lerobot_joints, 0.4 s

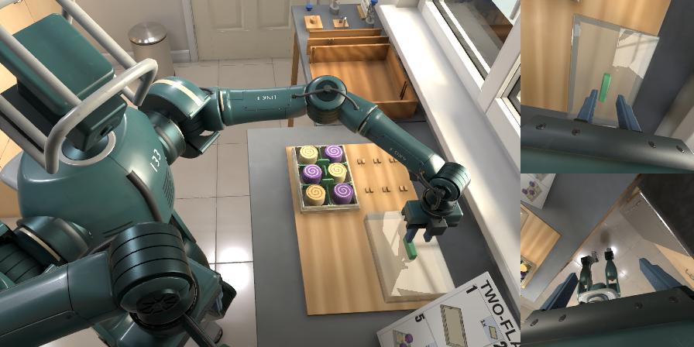R joints 152 35 -119 95 -42 99 -129, 379 -173 422, 0 0 -100, 0 -100 0, 110. L joints 99 36 -116 50 -71 78 -45, 606 357 112, 1 0 -100, 83 56 0, 34. Torso joints 426. Base. Camera 541 -261 947, -33 55 -77, 86 52 0
{"right_j1.pos": 151.8, "right_j2.pos": 35.1, "right_j3.pos": -118.6, "right_j4.pos": 95.1, "right_j5.pos": -41.7, "right_j6.pos": 98.8, "right_j7.pos": -129.1, "right_grip.pos": 100, "left_j1.pos": 98.7, "left_j2.pos": 35.6, "left_j3.pos": -116.4, "left_j4.pos": 50.1, "left_j5.pos": -70.5, "left_j6.pos": 78.3, "left_j7.pos": -45.1, "left_grip.pos": 31, "t1.pos": 426.5, "forward.pos": 0.0, "left.pos": 0.0, "turn_left.pos": 0.0}

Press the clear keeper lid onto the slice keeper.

{"right_j1.pos": 151.9, "right_j2.pos": 35.2, "right_j3.pos": -118.6, "right_j4.pos": 95.2, "right_j5.pos": -41.7, "right_j6.pos": 98.8, "right_j7.pos": -129.1, "right_grip.pos": 100, "left_j1.pos": 95.1, "left_j2.pos": 35.9, "left_j3.pos": -116.6, "left_j4.pos": 51.6, "left_j5.pos": -71.6, "left_j6.pos": 74.2, "left_j7.pos": -43.1, "left_grip.pos": 31, "t1.pos": 426.5, "forward.pos": 0.0, "left.pos": 0.0, "turn_left.pos": 0.0}
